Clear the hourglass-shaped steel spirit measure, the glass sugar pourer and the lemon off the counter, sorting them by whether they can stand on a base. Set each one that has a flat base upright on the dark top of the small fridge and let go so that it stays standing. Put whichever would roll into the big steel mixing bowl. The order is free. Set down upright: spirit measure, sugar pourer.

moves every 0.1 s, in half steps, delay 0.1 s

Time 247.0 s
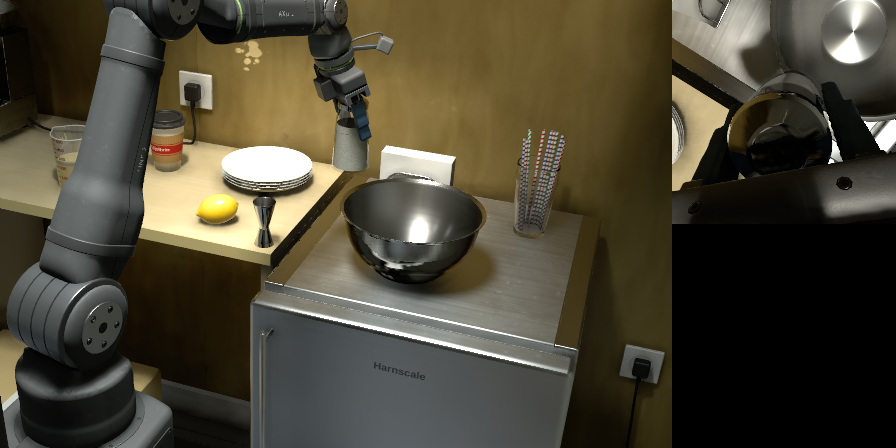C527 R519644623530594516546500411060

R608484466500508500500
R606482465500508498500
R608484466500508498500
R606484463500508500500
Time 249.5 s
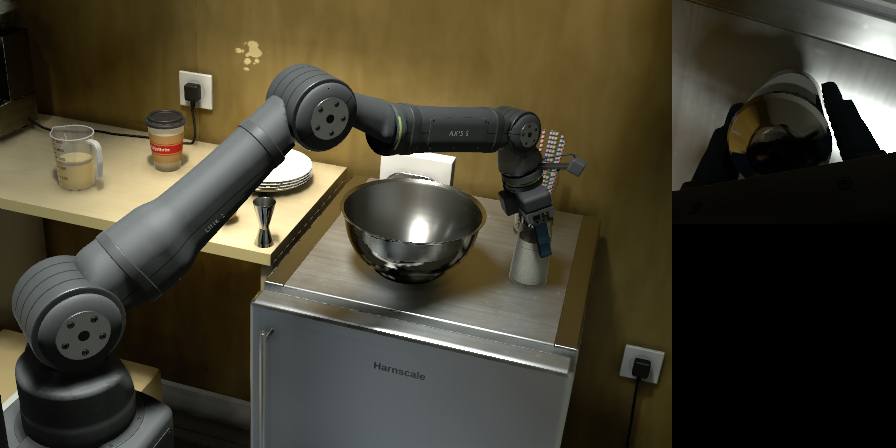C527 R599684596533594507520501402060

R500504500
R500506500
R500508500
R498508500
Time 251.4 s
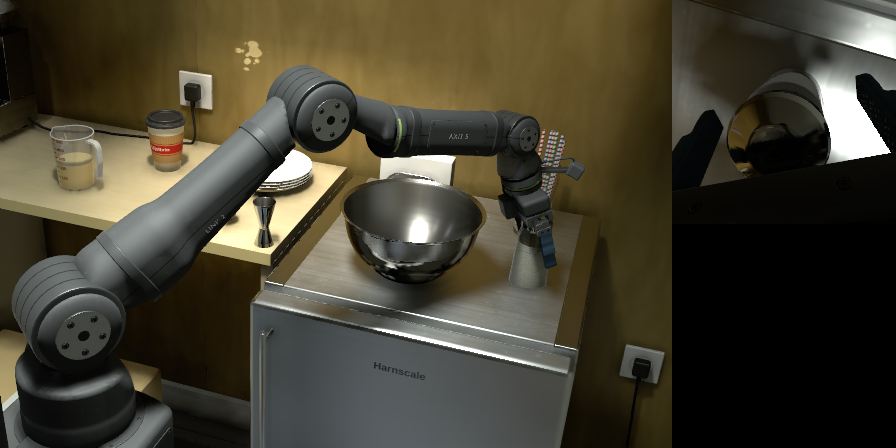C527 R599686596533594507520501402110

R498496500
R492482498
R484460499
R469436500
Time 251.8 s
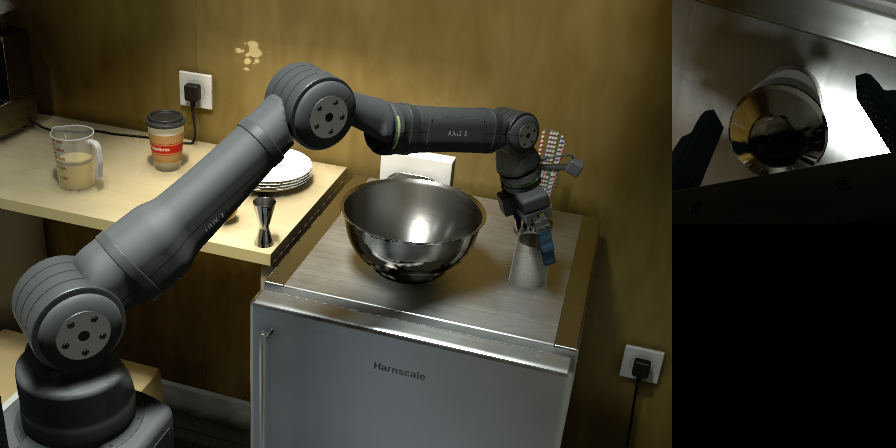C527 R598683596533594507520500402110

R453422500
R438420505500500502500
R426426513499500504500
R414440518497498505500
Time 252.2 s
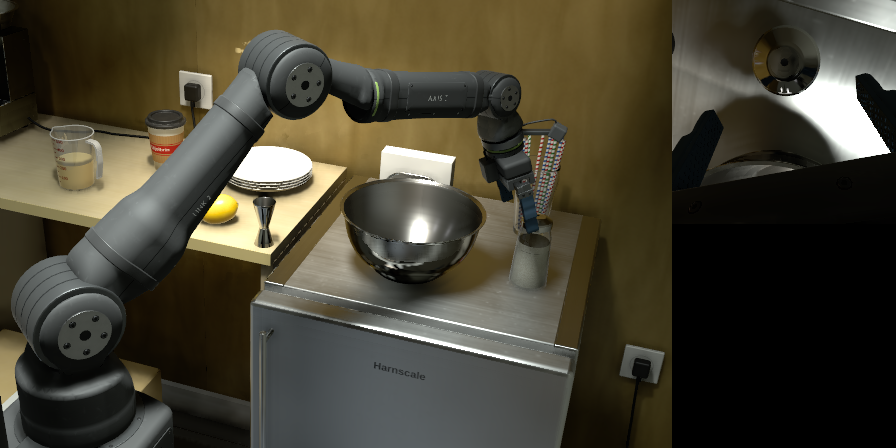C527 R586667597533594507520501402110

R408454521496498507500
R400466528498498508500
R399482532498500508500
R399494534498500508500
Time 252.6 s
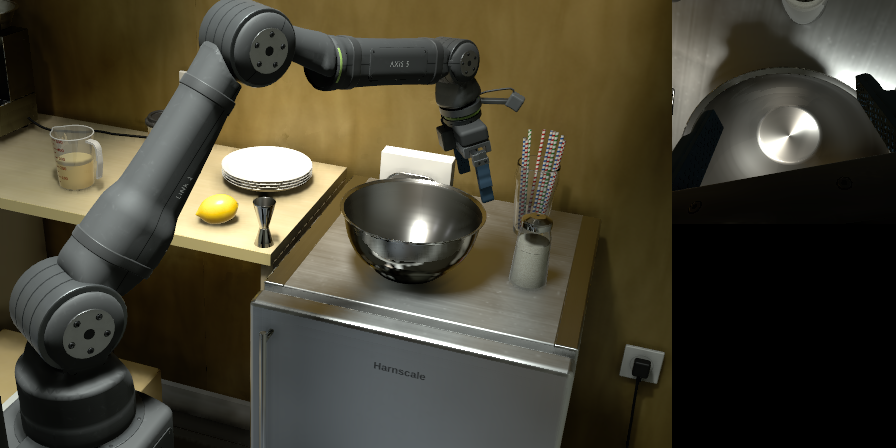C527 R566658602528596506521500402110

R396502535498500508500
R400508536498498508500
R398512537498498508500
R396514539498498508500
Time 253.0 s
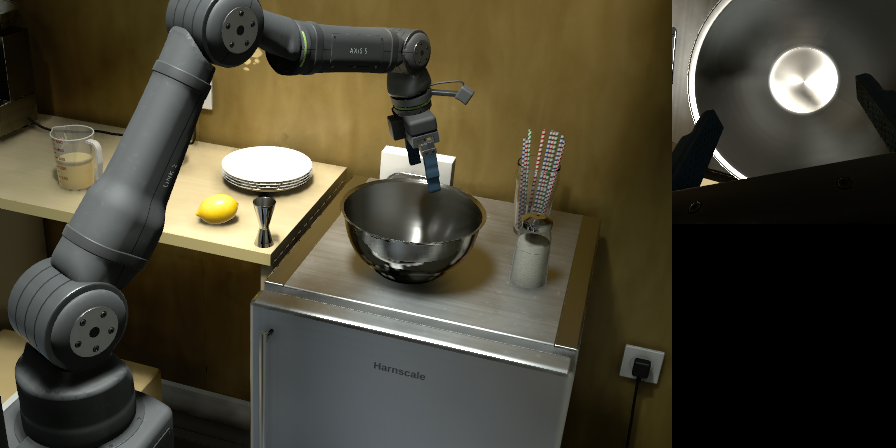C527 R544659610523597505521500402110

R400512538498500508500
R398514537498500508500
R400514536498498508500
R400512538498498508500
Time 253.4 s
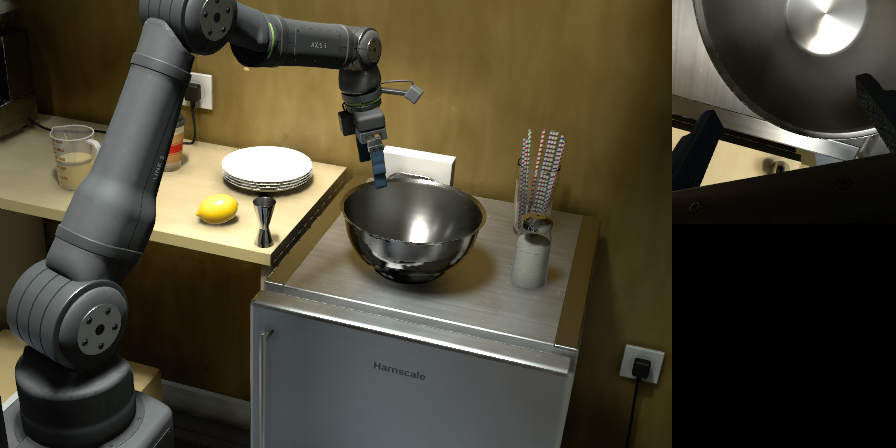C527 R522661618518598504522500402110

R397514539498500508500
R398514537498500508500
R398514537498498508500
R400512536498498508500
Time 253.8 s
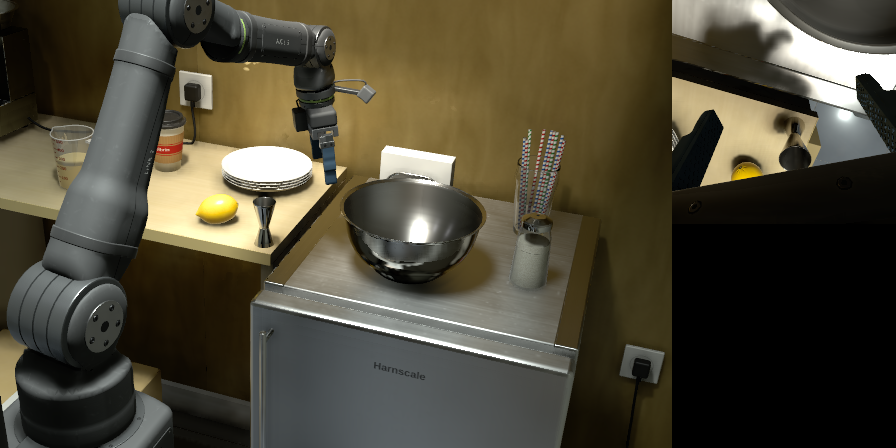C527 R500664626513599502522499403110

R397514539498498508500
R398516537498500508500
R398520537498500508500
R400526536498498508500
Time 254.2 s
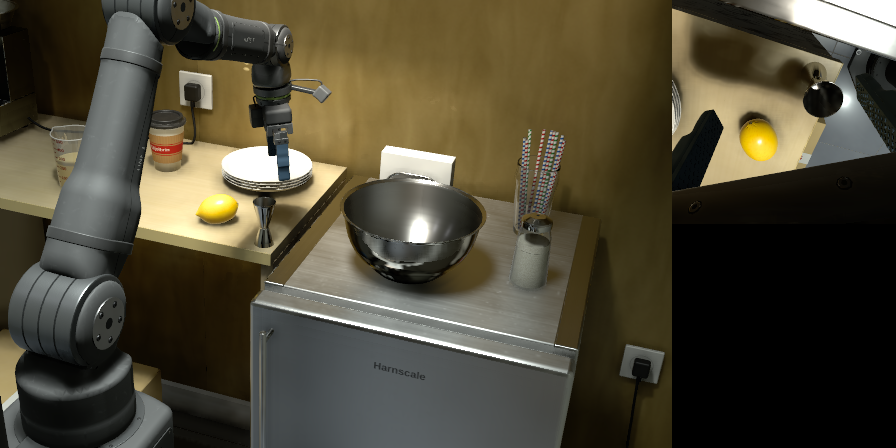C527 R478668634508600501523499403110

R404532537500498508500
R409538534500500508500
R420546530499500506500
R442550522499498506500
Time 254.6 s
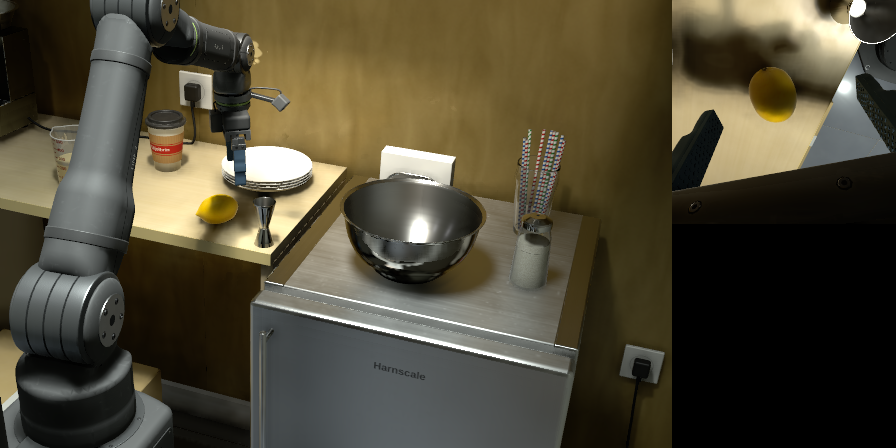C527 R458675641503600500524500403110

R462550514
R480542508
R491530502500500502500
R498514500
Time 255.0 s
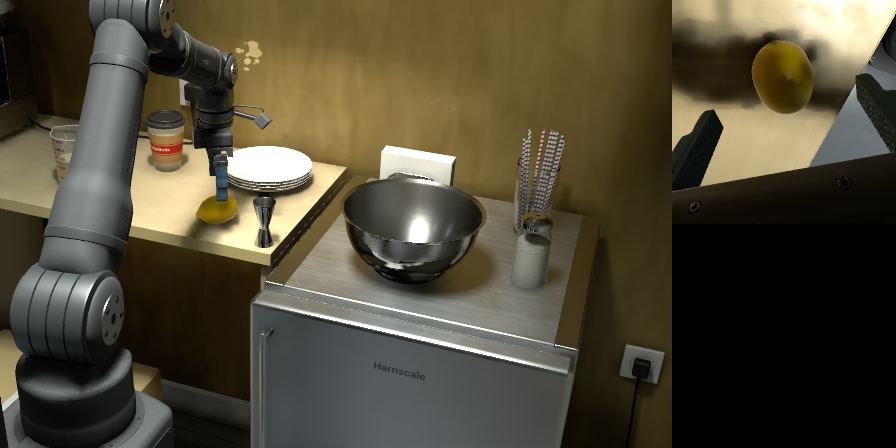C527 R451685644501600500525500403110

hold
hold
R500502500500502500500
R500514500500508500500
R502528500500514500500
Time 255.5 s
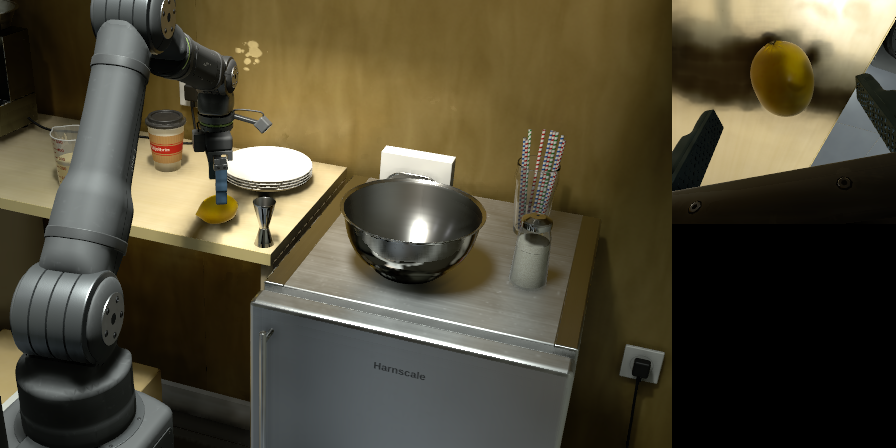C527 R451686644500600500524500403110

R502540500502518500500
R500542500502516500500
R500540500500510500500
R500540500
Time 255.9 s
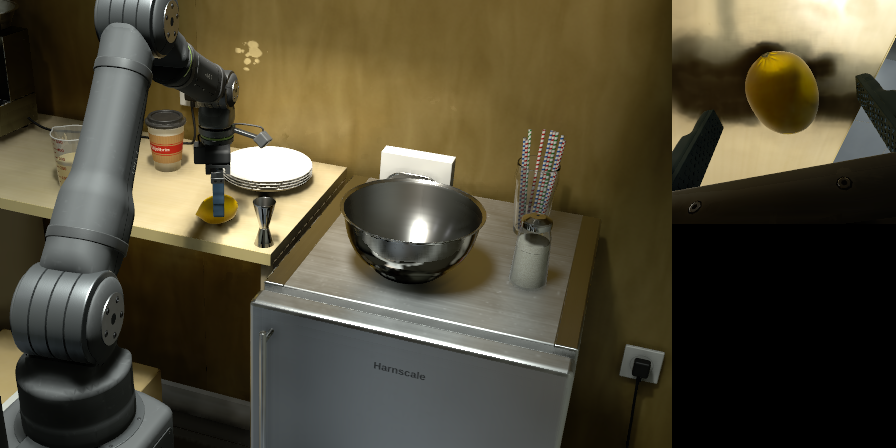C527 R451693644500600500513500401110

R500532500
R500520500
R500510500
hold
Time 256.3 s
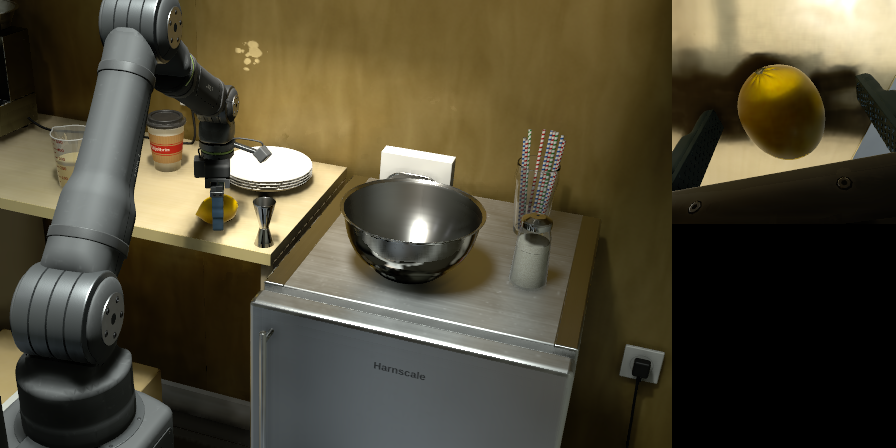C527 R451700644500600500512500401110

R500500500
hold
R500500500500500500460
R500500500500500500460
R500500500500500500460
hold
R500500500500500500462
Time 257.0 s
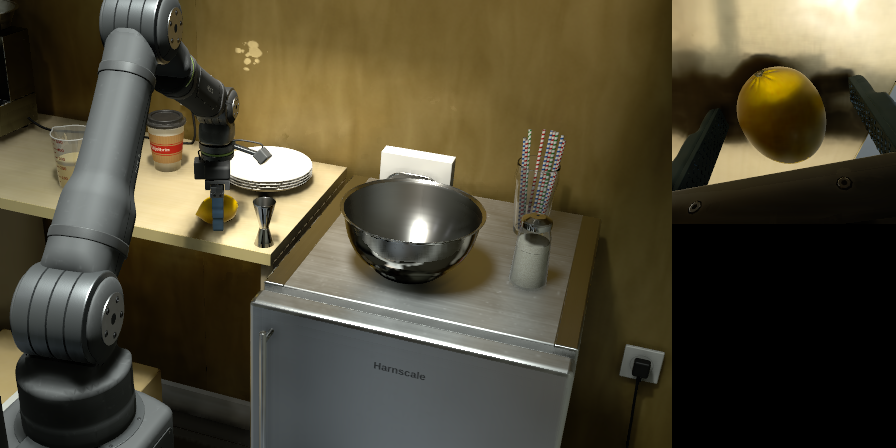C527 R451700644500600500512500401089

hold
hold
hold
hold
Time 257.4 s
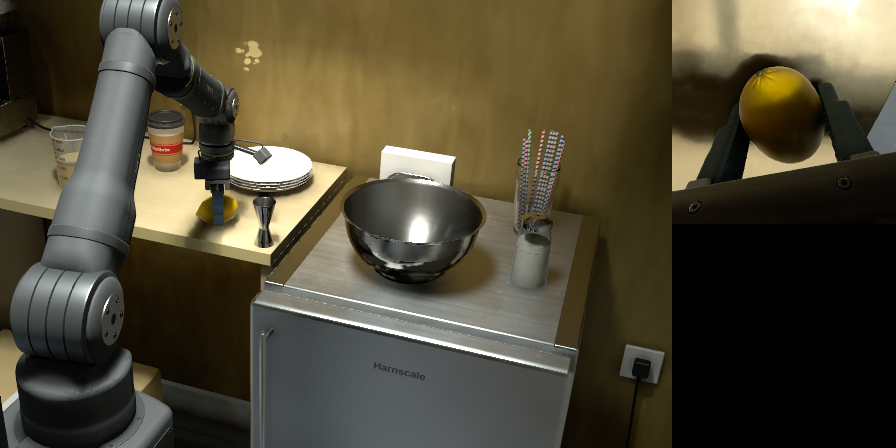C527 R451701644500600500512500401054

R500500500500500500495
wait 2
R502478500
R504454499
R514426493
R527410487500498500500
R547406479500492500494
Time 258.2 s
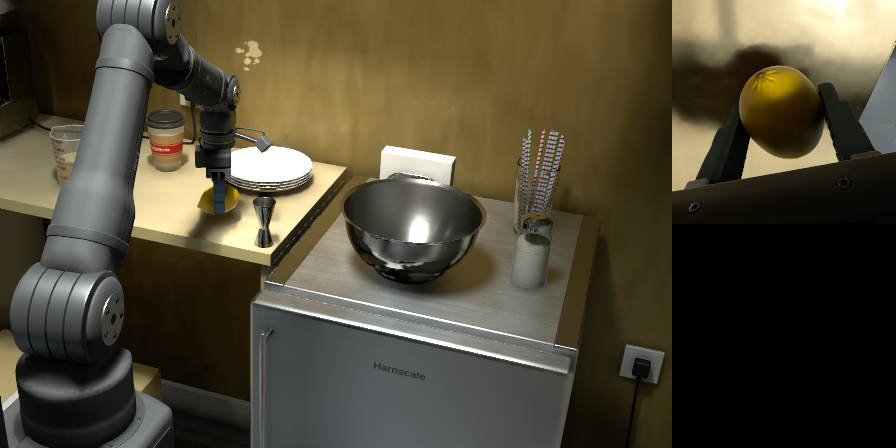C527 R452692644500600500512500401056

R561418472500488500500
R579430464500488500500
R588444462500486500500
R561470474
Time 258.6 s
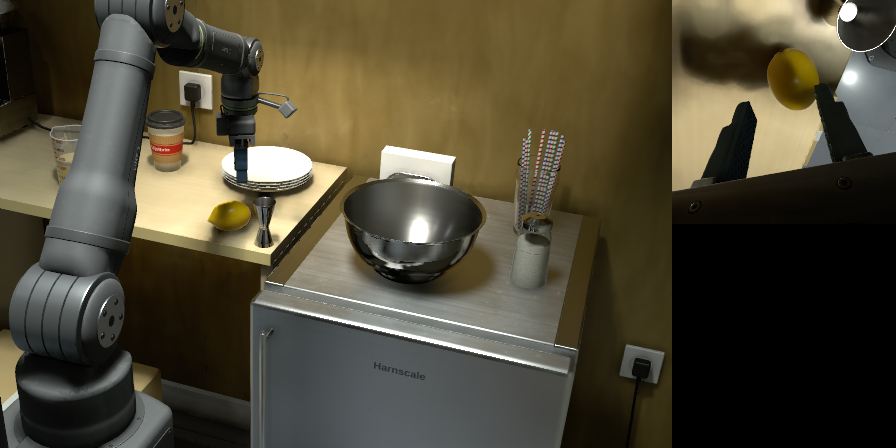C527 R465673638500600501519501402050

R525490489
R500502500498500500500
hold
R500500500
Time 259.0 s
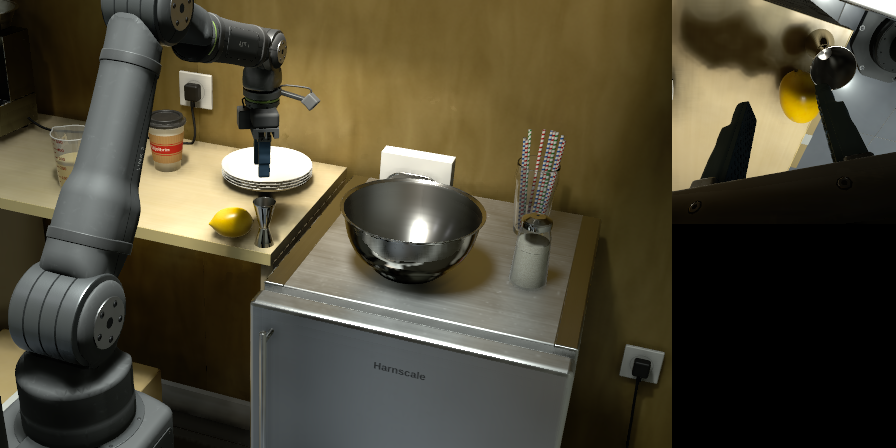C527 R473670635500600500523501403050

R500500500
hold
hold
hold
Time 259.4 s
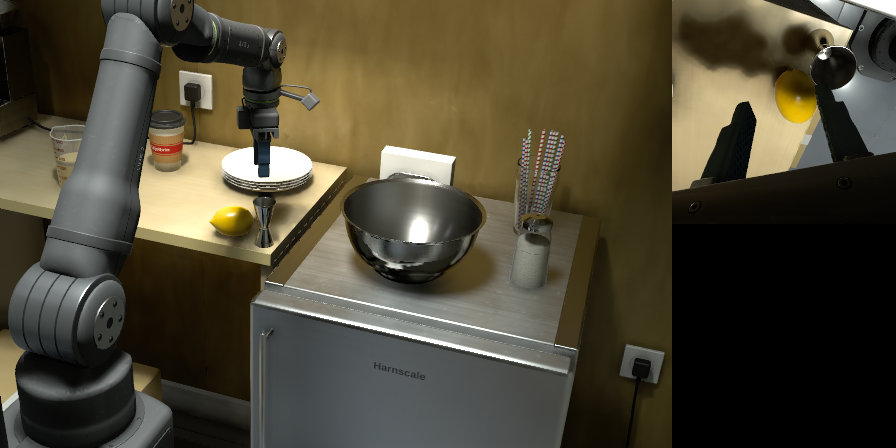C527 R473670635500600500522500403050

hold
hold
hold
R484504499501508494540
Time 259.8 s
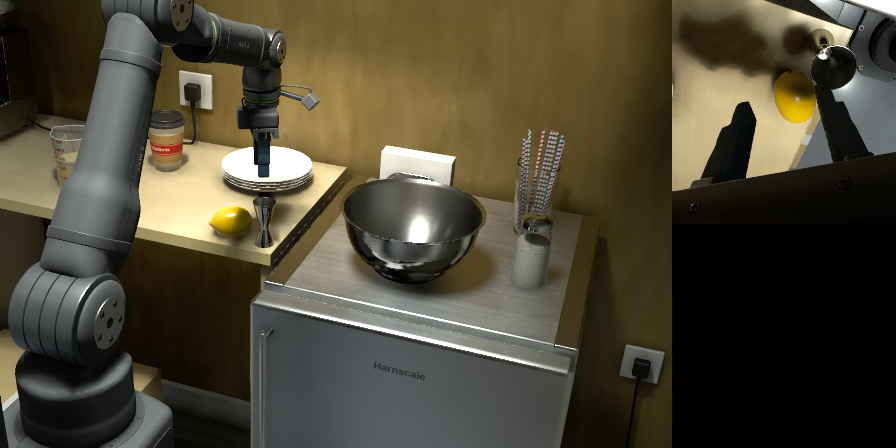C527 R473670635500600500522500403050

R468510497501518488540
R458516497499524484540
R454522496499528484540
R452526496500530482540
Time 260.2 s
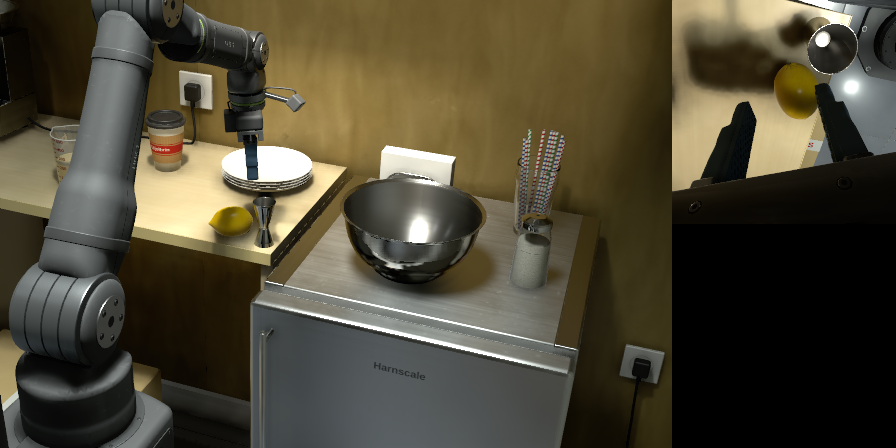C527 R467672634507600500511499401050

R459530493500530480540
R464538494500530480522
R475542495501526484500
R489540496500516490500
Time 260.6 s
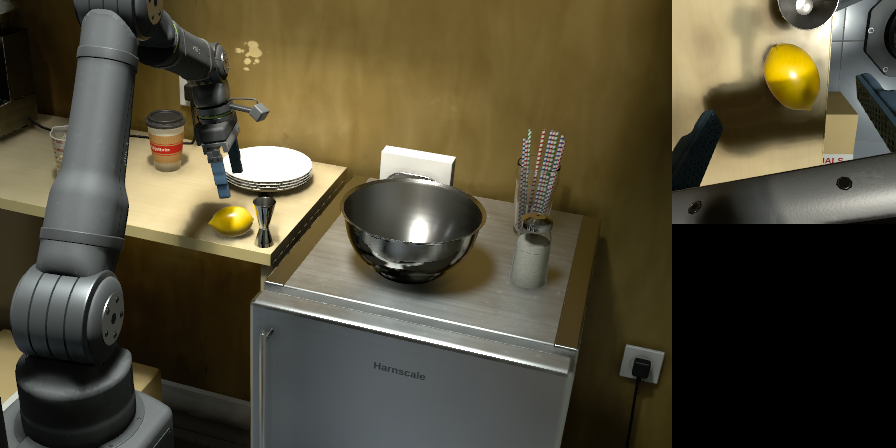C527 R458678633521598497489499401110

R498528498501508496500
R500516500
R500506500500500500500
hold
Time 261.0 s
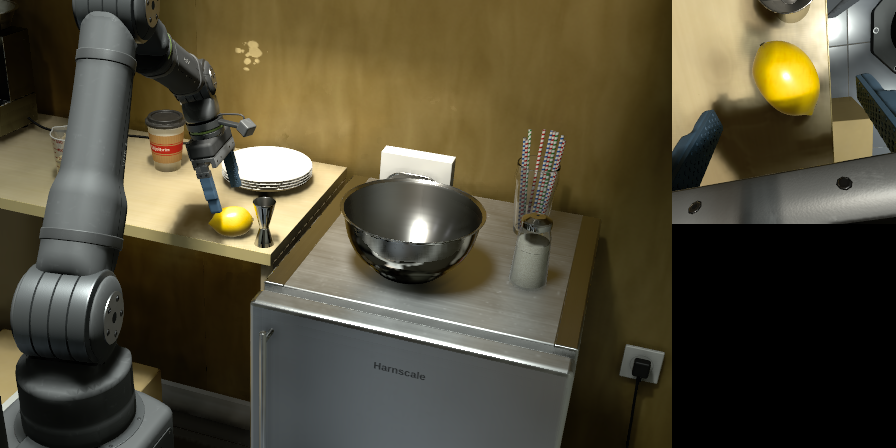C527 R457685633525597495481500402110

hold
R504508499500488498500
R506520499499476496500
R506526499499470496500
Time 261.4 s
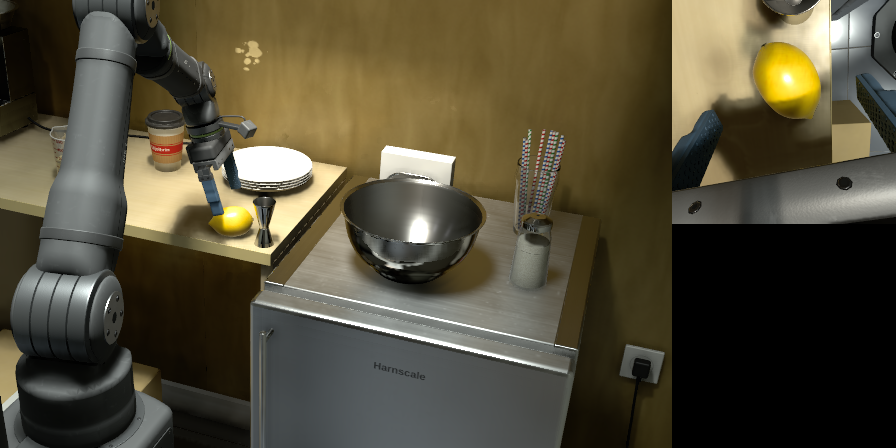C527 R457686632527596497487500401110

R506526499499470496500
R509526498501472496500
R507530497501478496500
R507534495501486496500
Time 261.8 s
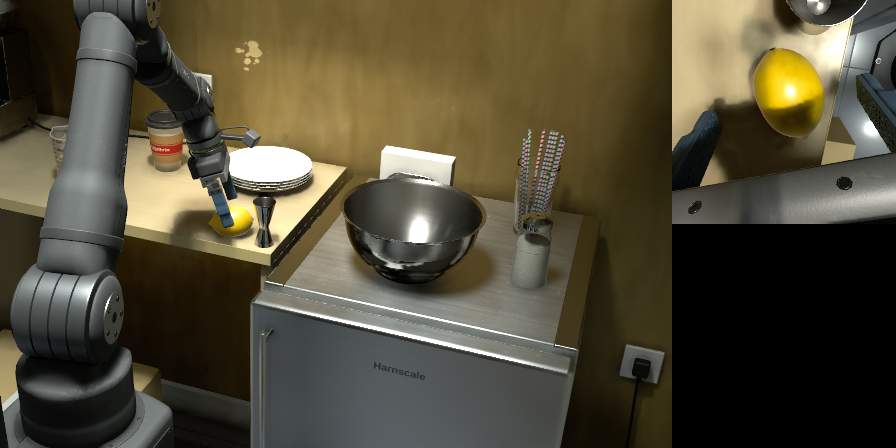C527 R459692632530595503508500400110

R507536497
R507530497500500500500
R504520499
R502508498
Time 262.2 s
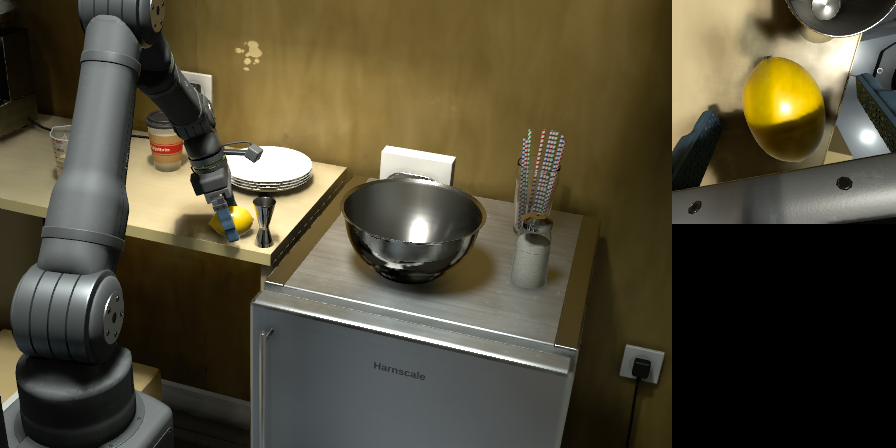C527 R460699632531595504512500401110

hold
R500500500
hold
R500500500500500500460
R500500500500500500460
R500500500500500500460
R500500500500500500460
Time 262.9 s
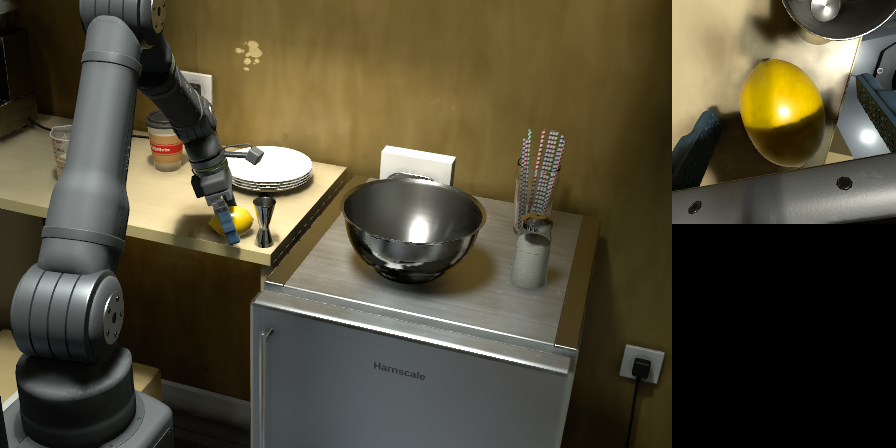C527 R460699631531595504512500401109

R500500500500500500464
hold
hold
hold
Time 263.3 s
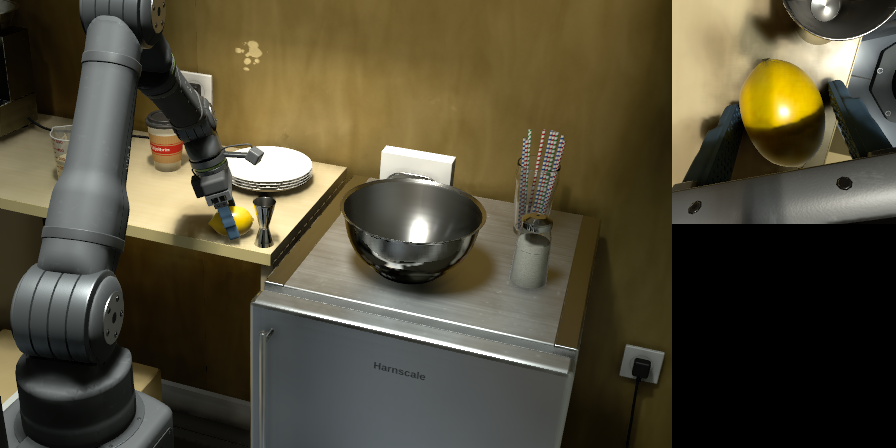C527 R460699631531595504512500401062

hold
hold
R500500500500500500496
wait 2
R494480499
R488458497
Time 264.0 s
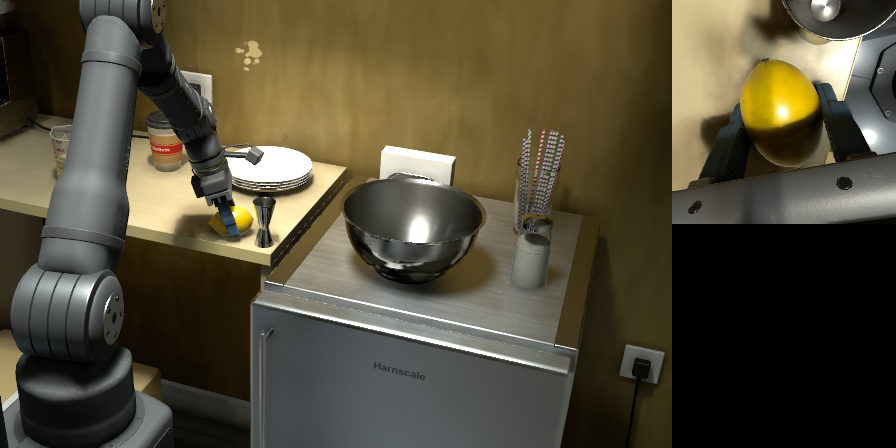C527 R460699631531595504512500401053

R489428494
R494408491498496502500
R512398484497490505500
R533406480496486507500
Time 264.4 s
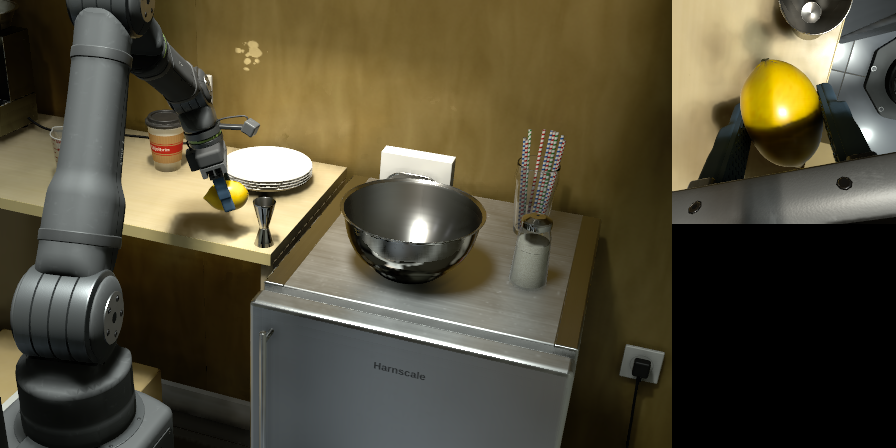C527 R458683630530595504514500401053

R556418475496484507500
R576434471496482507500
R592454471496480509500
R598468470494480509500
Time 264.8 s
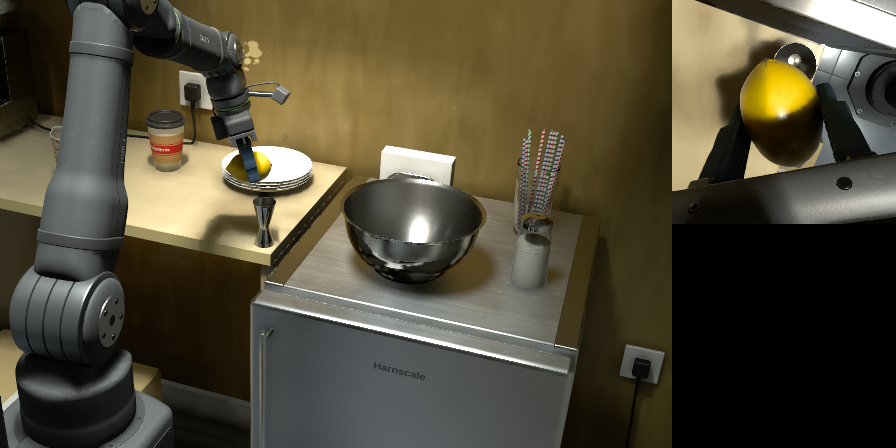C527 R472667624523597505527499404053

R602480471494482507500
R604486471496482507500
R602490471496482507500
R604492471496482507500
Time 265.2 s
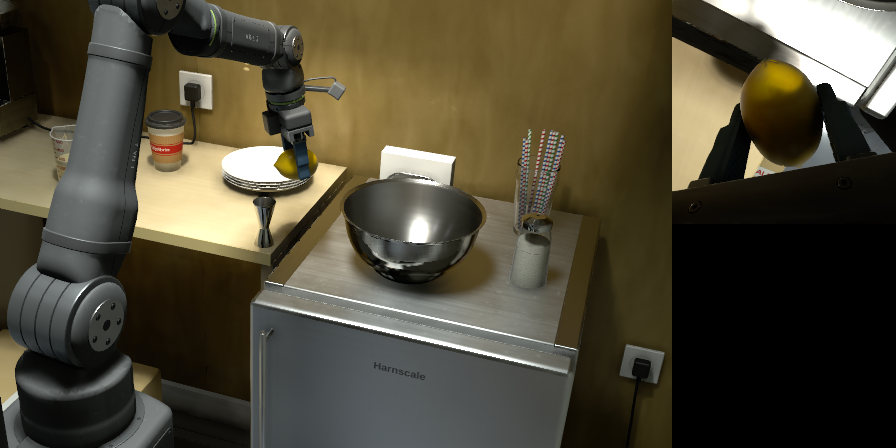C527 R494662618516599505540498408053

R604496471496482507500
R602500471494480507500
R604512471494480507500
R598526474496482507500
